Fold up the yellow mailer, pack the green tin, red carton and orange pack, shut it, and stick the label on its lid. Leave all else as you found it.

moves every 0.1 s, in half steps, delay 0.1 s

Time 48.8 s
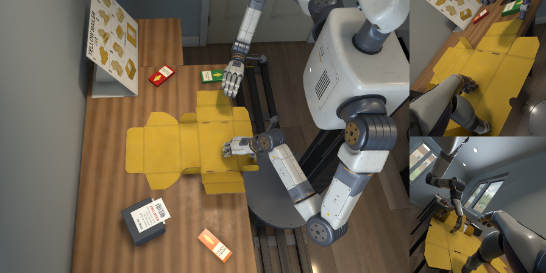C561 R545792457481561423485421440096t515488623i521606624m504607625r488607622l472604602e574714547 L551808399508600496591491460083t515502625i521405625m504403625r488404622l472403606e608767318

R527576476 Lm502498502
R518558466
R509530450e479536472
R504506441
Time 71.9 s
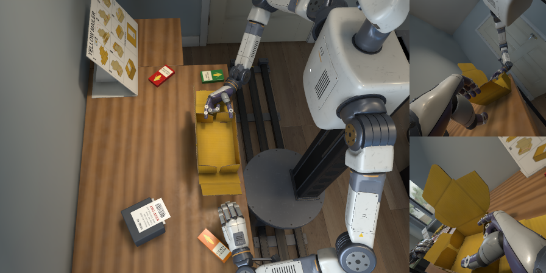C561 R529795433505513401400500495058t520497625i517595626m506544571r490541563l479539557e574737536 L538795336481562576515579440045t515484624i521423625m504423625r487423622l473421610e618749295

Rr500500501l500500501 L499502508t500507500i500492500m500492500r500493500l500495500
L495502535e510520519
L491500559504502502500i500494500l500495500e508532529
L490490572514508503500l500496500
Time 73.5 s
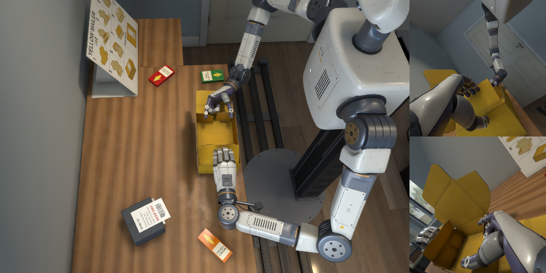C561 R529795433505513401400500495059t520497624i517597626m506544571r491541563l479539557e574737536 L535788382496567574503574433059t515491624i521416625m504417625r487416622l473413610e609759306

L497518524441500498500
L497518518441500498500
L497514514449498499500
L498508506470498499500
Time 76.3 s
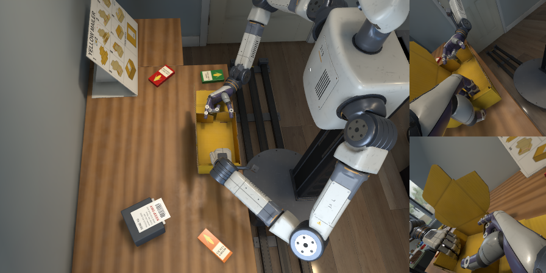C561 R529795433505513401400500495060t520496624i517597626m506544573r490540565l478539558e574737536 L535806382512599498502498400032t515474625i521429626m504427626r487430622l472428609e587750304

L495498491515512457500t500495500l500505500
L499500493517508474500l500505500
L500500496517504490500t500496500l500505500
L500502496519500497500t500496500i499500500l501500500
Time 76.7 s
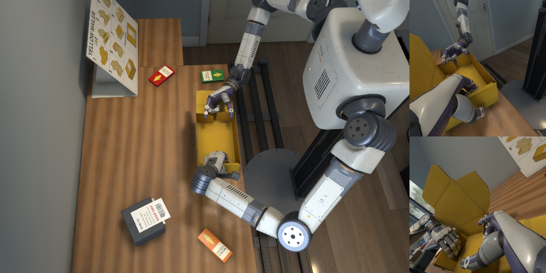C561 R528795433505513401400500495060t520496624i517597626m506544573r490540565l478539558e574737536 L535805381538592508495510401027t515469625i521427625m504427626r487429622l472433609e579751310

L500502496520500499500t500496500i499500500l501500500
L500500496520500499500t500496500
L500500496518500499500t501489496i500506499m500504499r501503499l500498500
L499502497513498499500t503475490i500514497m500508498r501505499
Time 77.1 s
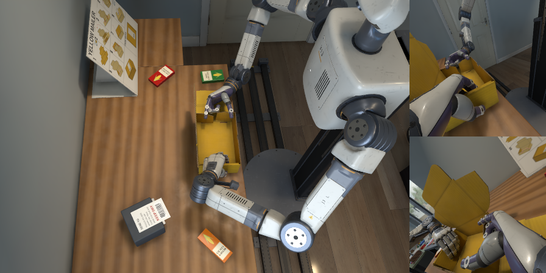C561 R528795433505513401400500495060t520496624i517597626m506544573r490540565l478539558e574737536 L535805381538590520495524403024t515466625i520427625m504427626r487429622l473433610e581753310

L498502499511498500500t505464481i500521494m501511496r501506498
Lt504467483i500521494r500506498
L498500504503500499500t504467483i500521494m500510497l500503499
L498500504r500505499
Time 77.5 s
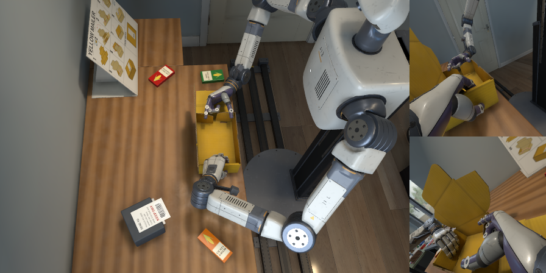C561 R528795433505513401400500495060t520496624i517597626m506544573r490540565l478539558e574737536 L535805380538588526495530405018t516462623i521429625m504430625r488432621l472431609e583754311

hold
Ll500499500
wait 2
L497498501511500500500
L498498499522500500500r500505499l500501500
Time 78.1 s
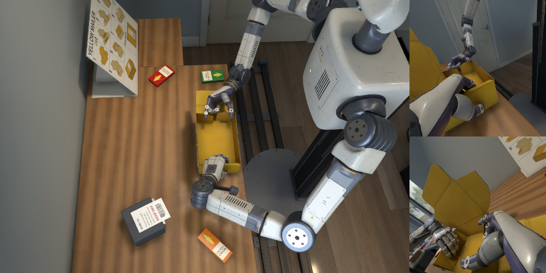C561 R528795433505513401400500495060t520496624i517597626m506544573r490540565l478539558e574737536 L535805380539588526495530405017t516463624i521430625m504431625r487432621l472433609e582754311

L498500499522500498500
L499500502515500500500
L498498504509500499500
Lt502469483i499520493m501506497r501504499
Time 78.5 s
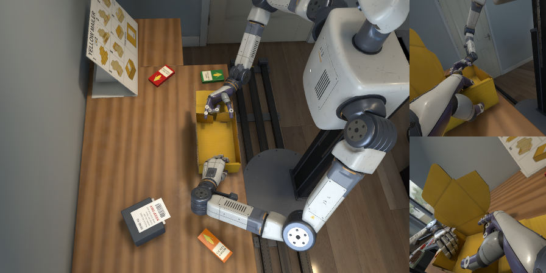C561 R528795433505513401400500495060t520496624i517597626m506544573r490540565l478539558e574737536 L535805380539584537495542409015t517461623i521431625m504433625r487435621l472433609e584756312

L497498503500498500500
L496498505494498500500
L496498505486498498500t502470484r500502500l501501500
L497500507478498500500e490486487
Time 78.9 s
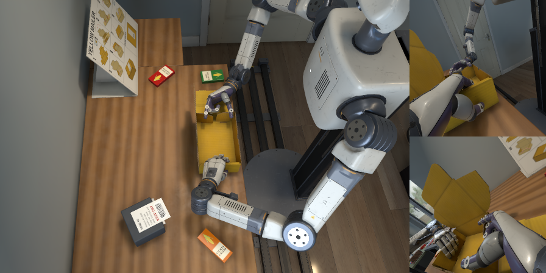C561 R528795433505513401400500495060t520496624i517597626m506544573r490540565l478539558e574737536 L535805380539585535494540409014t517461623i520431625m504433624r488436621l472433609e584756312

L498500506485498500500e493488491
L498498504494498500500
hold
hold
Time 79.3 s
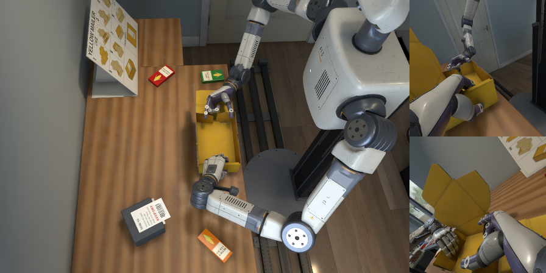C561 R528795433505513401400500495060t520496624i517597626m506544573r490540565l478539558e574737536 L535805380539588527495531405014t516461623i520432625m504433624r488435621l473434609e582754310

hold
L497502501511500500500
L498502499520500499500
L498500499520500497500
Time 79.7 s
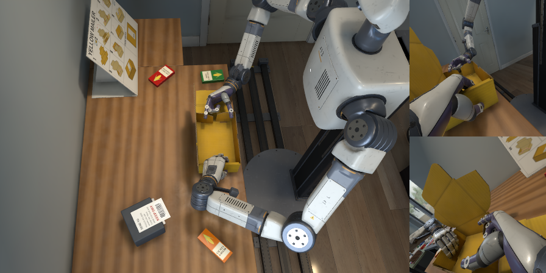C561 R528795433505513401400500495060t520496624i517597626m506544573r490540565l478539558e574737536 L535805380539587531495535407014t516461623i520432625m504433624r488435621l473434609e583754311

L499498502516500498500t502470484r500501500l500499500
hold
Lm500505499r500498500l500501500
L495498502500498500500
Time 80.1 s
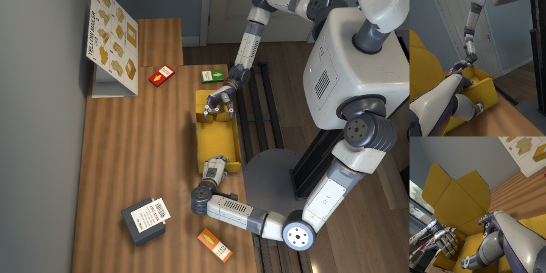C561 R528795433505513401400500495060t520496624i517597626m506544573r490540565l478539558e574737536 L536805380539584537494542410013t516461623i520432625m504434624r488436622l473432609e583755312

L497498503496498500500
L497498503486498498500t502471485r500503499
L498498506478498500500
L498498506485498500500t502469485i500521494m500507498r500504499l500502500
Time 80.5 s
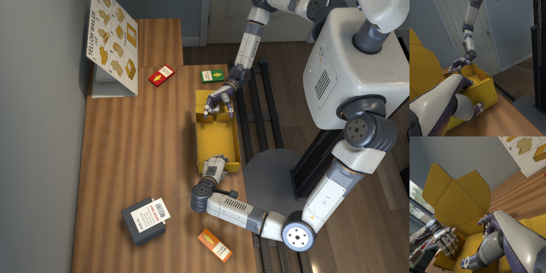C561 R528795433505513401400500495060t520496624i517597626m506544573r490540565l478539558e574737536 L535805380539587530495535407013t515460623i520432625m504434624r488435621l473434609e583755311

hold
hold
Lt503468483i500519493m500506498r500503499
hold
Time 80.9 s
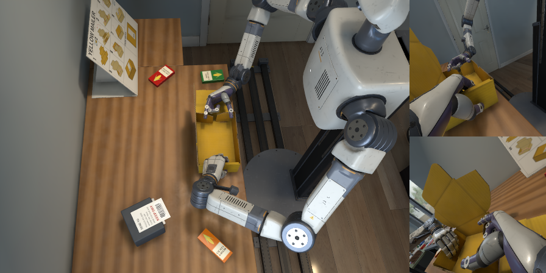C561 R528795433505513401400500495060t520496624i517597626m506544573r490540565l478539558e574737536 L535805380539588527495531405012t515461624i521433625m504435624r487436621l473436609e582754311

hold
hold
hold
hold
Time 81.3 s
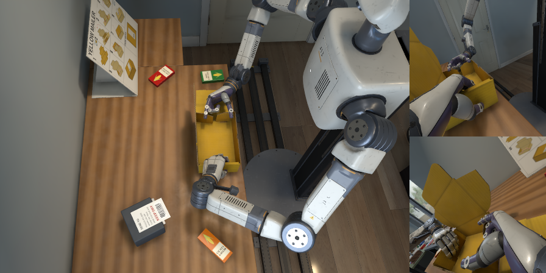C561 R528795433505513401400500495060t520496624i517597626m506544573r490540565l478539558e574737536 L535805380539588527495531405011t515461623i521434625m504435624r487437621l473436609e582754311

L499512502
L499524502
L501532503
L501540503t504468482i499518495m501507498r501503499
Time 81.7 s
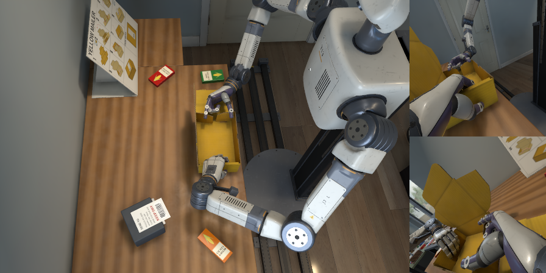C561 R529795433505513401400499495060t520496624i517598626m506544573r490540565l478539558e574737536 L535806380538588528495532405011t516459623i522433624m504434624r487436621l473436609e582754311

L503540503
Rt495501500
hold
hold
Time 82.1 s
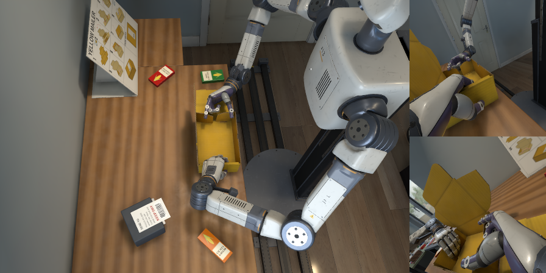C561 R529795433505513401400499495060t520496624i517598626m506544573r490540565l478539558e574737536 L534807380537589527493532405010t520457622i522431625m505433625r488436621l473435609e582754312

L505522504t500485493i499510497m500504498r500502500
L507508505492498493500t499500500i500501500m500501500r500501500
L505496509474498494500t500501500i500499500m500499500r500499500l500499500
L504486510458498498500
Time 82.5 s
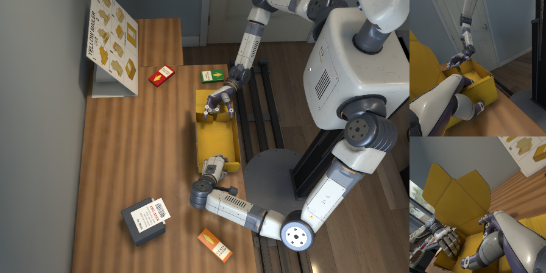C561 R528795433505513401400500495060t521496624i517598626m506544573r490540565l478539558e574737536 L534807380538589524494528404013t519459622i522430625m505433625r488435621l473435609e582754311

L503486508468498500500
Li500501500l500499500
L500500500498498499500i500504500m500502500r500501500
Lt501496499i500505500
